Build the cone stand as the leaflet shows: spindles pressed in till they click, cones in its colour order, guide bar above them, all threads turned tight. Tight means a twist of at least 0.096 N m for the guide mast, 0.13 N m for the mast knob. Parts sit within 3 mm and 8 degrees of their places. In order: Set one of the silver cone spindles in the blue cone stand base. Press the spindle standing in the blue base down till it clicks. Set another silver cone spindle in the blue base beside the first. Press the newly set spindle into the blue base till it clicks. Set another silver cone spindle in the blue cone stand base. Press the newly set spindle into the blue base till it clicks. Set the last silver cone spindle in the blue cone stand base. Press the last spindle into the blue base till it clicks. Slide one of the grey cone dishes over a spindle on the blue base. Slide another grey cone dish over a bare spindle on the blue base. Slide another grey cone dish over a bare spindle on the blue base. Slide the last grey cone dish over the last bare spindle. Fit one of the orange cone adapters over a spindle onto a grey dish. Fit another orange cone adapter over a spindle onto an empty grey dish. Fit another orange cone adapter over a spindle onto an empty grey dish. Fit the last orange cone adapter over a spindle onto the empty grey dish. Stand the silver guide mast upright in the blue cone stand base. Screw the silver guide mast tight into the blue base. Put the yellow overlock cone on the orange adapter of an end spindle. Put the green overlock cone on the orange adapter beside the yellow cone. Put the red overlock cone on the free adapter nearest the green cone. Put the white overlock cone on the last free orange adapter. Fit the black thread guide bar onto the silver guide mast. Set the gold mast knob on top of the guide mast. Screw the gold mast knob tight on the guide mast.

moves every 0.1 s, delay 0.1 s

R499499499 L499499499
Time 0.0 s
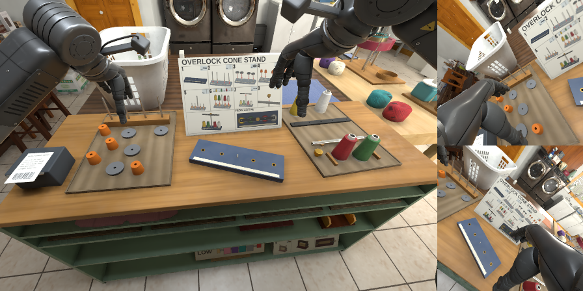C544 R536550340500600500477500597096t515488623i521606624m504606625r487607622l472604602e610538298 L440569356500600500523500403096t515512623i521394624m504394625r487393622l472396602e397557281 E487539

R504494502
R511488508
R521490515
R529501522
R530512522
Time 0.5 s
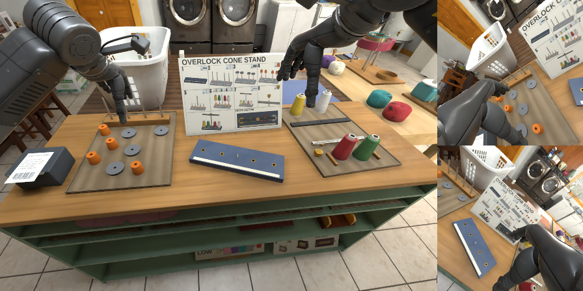C544 R544548346500600500477500597096t515488623i521606624m504606625r487607622l472604602e613539295 L440569357500600500523500403096t515512623i521394624m504394625r487393622l472396602e397557281 E487539

R523519517
R512515509501500500500
R504507503 L499499498
hold
hold
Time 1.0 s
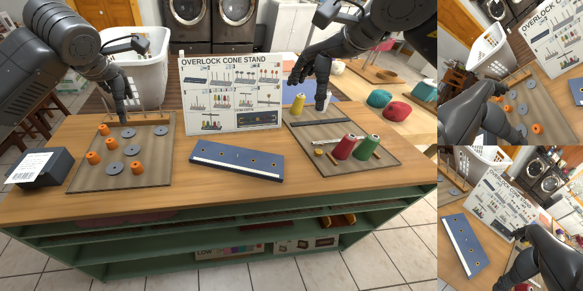C544 R551554351500600500477500597096t515488623i521606624m504606625r487607622l472604602e616543292 L440569356500600500523500403096t515512623i521394624m504394625r487393622l472396602e397557281 E487539

hold
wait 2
R498497498
R498497497
hold
hold
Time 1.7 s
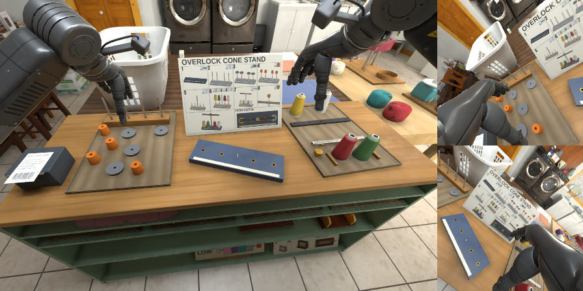C544 R551554351500600500477500597096t515488623i521606624m504606625r487607622l472604602e616543292 L440569356500600500523500403096t515512623i521394624m504394625r487393622l472396602e397557281 E487539

hold
Lm500501500
Li498500500m500515500r500508501l500501501
Li496500500m500547485r500538496l502520507
Li495500500m501554465r502562471l505552498
Lm502539454r502551450l507561471
Li498500500m502516466r503524453l505539452
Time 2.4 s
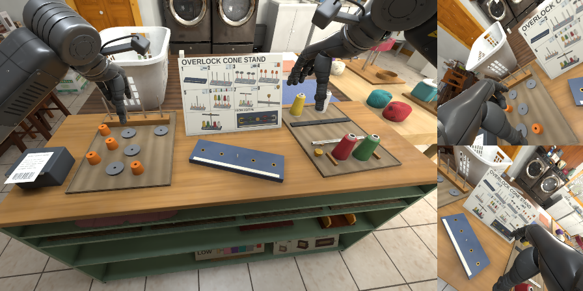C544 R551554351500600500477500597096t515488623i521606624m504606625r487607622l472604602e616543292 L440569356500600500523500403073t515512623i516396624m505452591r489456592l477450598e397557281 E487539

Lr501504475l502512465
Ll500499484
Lr500500498
L493495499t500495501i500505501r500500499l500499497
L483489499500499500500t500489502i500511502
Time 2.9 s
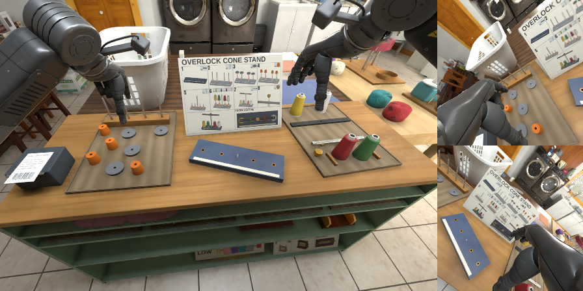C544 R551554351500600500477500597096t515488623i521606624m504606625r487607622l472604602e616543292 L439569356500600500523500403069t515511623i515396624m506457575r490460567l478461560e397557281 E487539

L469488499500498500500t500488501i500512501
L456494499500497500500t500488500i500513500
L449501500501497500500t500490500i500511500
L447505500501497500500t500489500i500512500
L448508500500497500500t500488500i500512500
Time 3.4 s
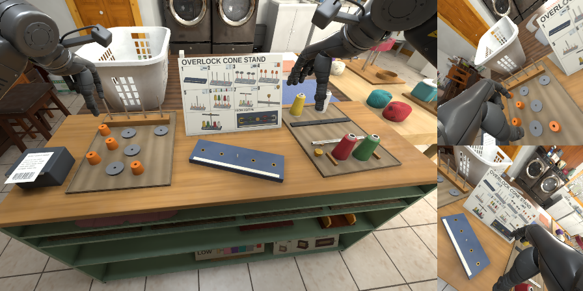C544 R551554351500600500477500597096t515488623i521606624m504606625r487607622l472604602e616543292 L417567357500600500528500404040t515492625i515417626m506457575r490460566l478461560e388557274 E487539

L449509500500496500500t500490500i500512500
L449511500500496500500t500491500i500512500e484502482
L449512500501496500500t500491500i500510500
L449513500501496500500t500491500i500506500
L450515500500496500500t500498499i500504499
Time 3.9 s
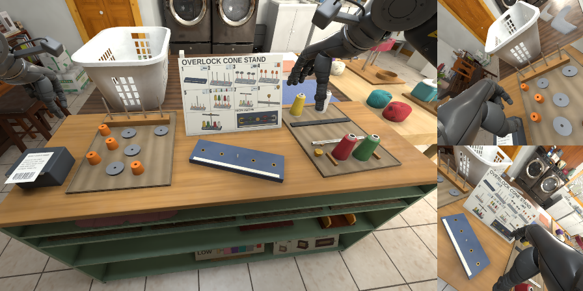C544 R551554351500600500477500597096t515488623i521606624m504606625r487607622l472604602e617543292 L391574358500600500534500406016t515477625i515434626m506457575r490460566l478461560e381559266 E487539

L451516500500497500500t501484496i502518495m500500498r500499498l501500498
L455518500501497500500t500496500i500501500m500500499r500499500l501500500
L462518499501497501500t500489497i501509497m500500499r500500499l500500499
L473517499t499504501i498491502m500500501r500500501l500500501
L484513499i499493502
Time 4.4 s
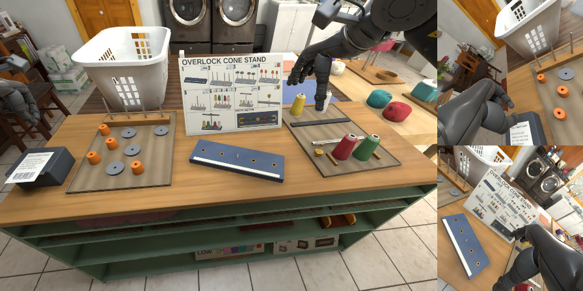C544 R551554351500600500477500597096t515488623i521606624m504606625r487607622l472604602e617543292 L370583358500600500539500408001t515466622i516443623m507457574r490460565l479461559e378563262 E487539

hold
L499500499t500502501
hold
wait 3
L501498499
L501497498
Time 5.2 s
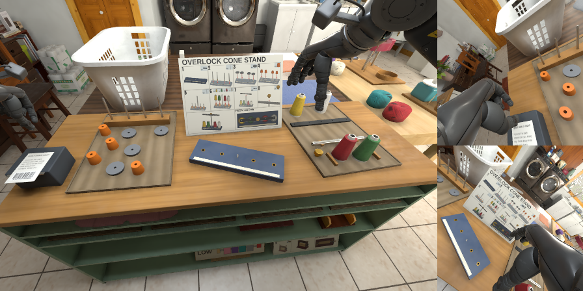C544 R551554351500600500477500597096t515488623i521606624m504606625r487607622l472604602e617543292 L368585358500600500539500408010t515471624i515436626m507457574r490460566l479461560e378563261 E487539

hold
hold
hold
B501500496
B504500486
B508501470
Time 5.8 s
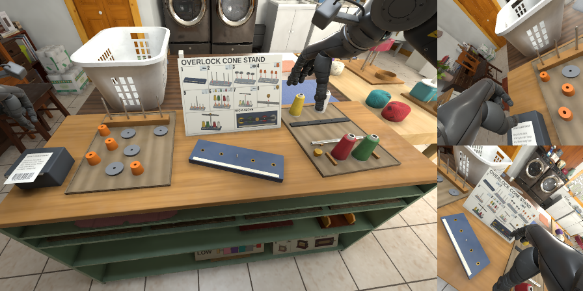C544 R551554351500600500477500597096t515488623i521606624m504606625r487607622l472604602e617543293 L368584358500600501539501408010t515471624i515436626m507457574r490460566l479461560e378563262 E487539

B512502455
B516502442
B518501434
B519501429
B520501427
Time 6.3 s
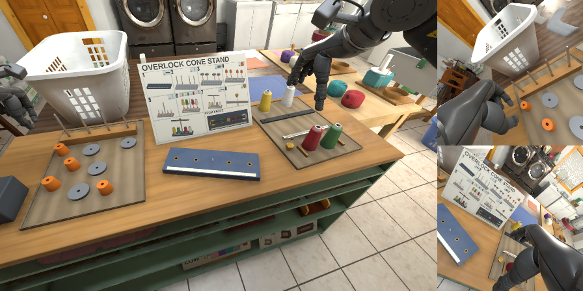C544 R551554351500600500477500597096t515488623i521606624m504606625r487607622l472604602e617543292 L368585358500600500539500408010t515471624i515436626m507457574r490460566l479461560e378563261 E487539

B519501430
B517501438
B514501448
B510501460
B506501475
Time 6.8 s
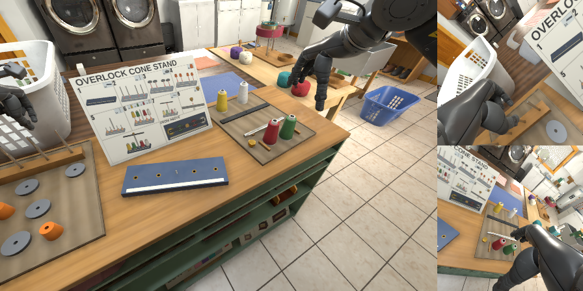C544 R551554351500600500477500597096t515488623i521606624m504606625r487607622l472604602e617543291 L368585357500600500539500408010t515471624i515436626m507457574r490460566l479461560e378563260 E487539

R500498498
hold
hold
hold
hold
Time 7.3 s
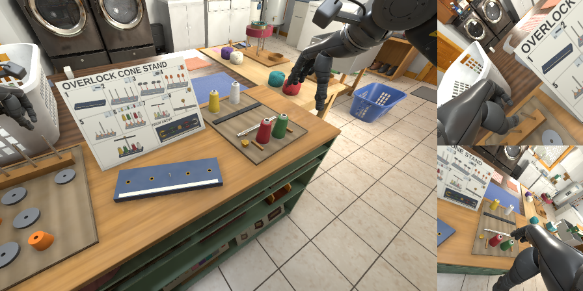C544 R551554351500600500477500597096t515488623i521606624m504606625r487607622l472604602e617543292 L368584358500600500539500408010t515471624i515436626m507457574r490460566l479461560e378563261 E487539

E504500
E523497
L500498498 E555494
E588490
E611487
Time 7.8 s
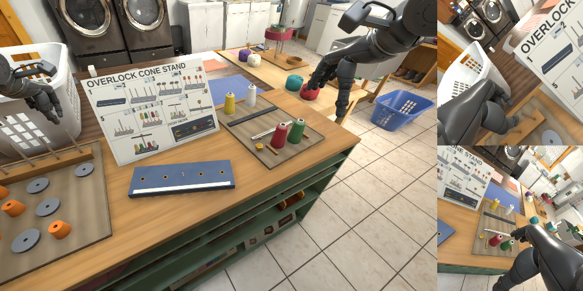C543 R572554340500600500494500600096t515488623i521606624m504606625r487607622l472604602e626543270 L393585379500600500522500402010t515471624i515436626m507457574r490460566l479461560e386564282 E497538

E616486
E602488
E570492
hold
hold
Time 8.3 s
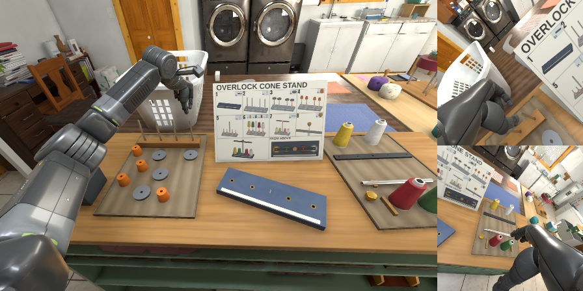C539 R615555294500600500541500591096t515488623i521606624m504606625r487607622l472604602e631545207 L474586410500600500474500403010t515471624i515436626m507457574r490460566l479461560e423565327 E524535

hold
hold
hold
hold
L499507500
L498516500
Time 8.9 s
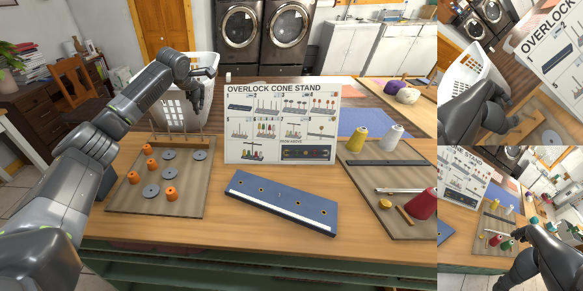C539 R616555292500600500543500590096t515488623i521606624m504606625r487607622l472604602e631545204 L477587411500600500473500404010t515471624i515436626m507457574r490460566l479461560e425565329 E525535

L497523501500499500500
L498523501
L499522500500499500500
L499518499
L500513499
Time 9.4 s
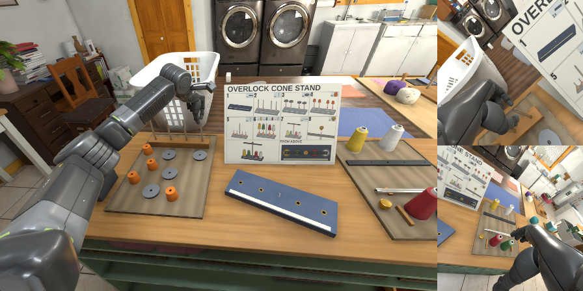C539 R616555292500600500543500590096t515488623i521606624m504606625r487607622l472604602e631545204 L477598411500600500474500403010t515471624i515436626m507457574r490460566l479461560e424570327 E525535

L500510499
L500505499
hold
hold
Lt500497500i500504500
Lt500494500i500506500
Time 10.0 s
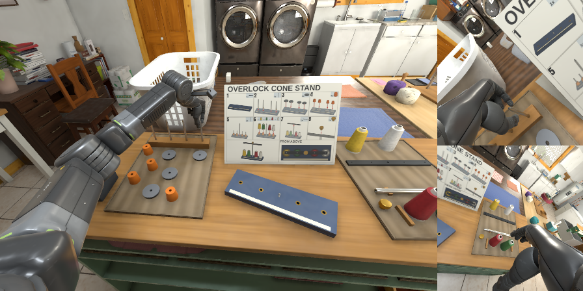C539 R616555292500600500543500590096t515488623i521606624m504606625r487607622l472604602e631545204 L477602411500600500474500403009t515471624i515436626m507457574r490460566l479461560e423572327 E525535

Li500506500
Lt500495500i501506500
Lt500496500i501506500
Lt500496500i501506500
Lt500499500i500503499
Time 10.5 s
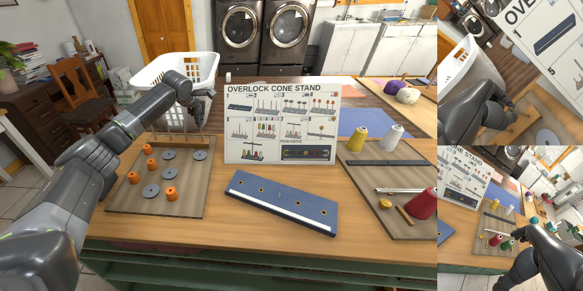C539 R616555292500600500543500590096t515488623i521606624m504606625r487607622l472604602e631545204 L477602411500600500474500403000t515465625i516444627m507457574r490460566l479461560e423572327 E525535

Lt501494498i501507497m500500498r500500498l500500499
L500498499t501491496i501509496m500500497r500500497l500500497
L500489499m500500497r500500497l501500497
L500478498t501490497i502509497m500500497r500500497
L503472493500501500500m500500497r500500497l501499498
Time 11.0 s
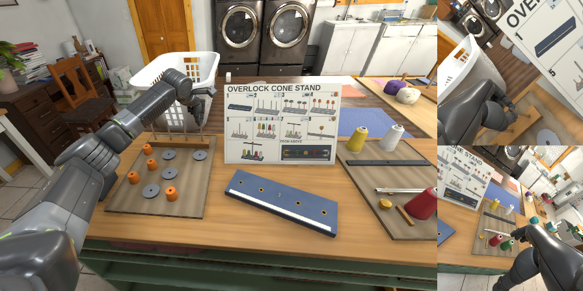C539 R616555292500600500543500590096t515488623i521606624m504606625r487607622l472604602e631545204 L477598411500600500474500403000t515464624i516446625m507457571r490460563l479461557e423571327 E525535

L507473486500503500500m500500497r500500497l500500498
L515479473501506500500
L522486462501508500500i501510497m500500497r500500497l500500498e488499496
L527492456500510500500
L529493454500511499500m500500497r500499497l500499498
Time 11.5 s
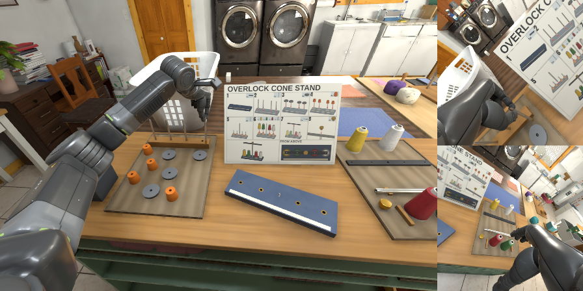C539 R616555291500600500543500590096t515488623i521606624m504606625r487607622l472604602e631545204 L484589399500600502465502406000t515463624i517445626m507456567r490460559l479460554e420569327 E525535

L530495455500512499500
L531497455500513500500m500499498l500499498
L533498457500513500500m500499498r499499499
L534499457500514499500
L535499459500514499500
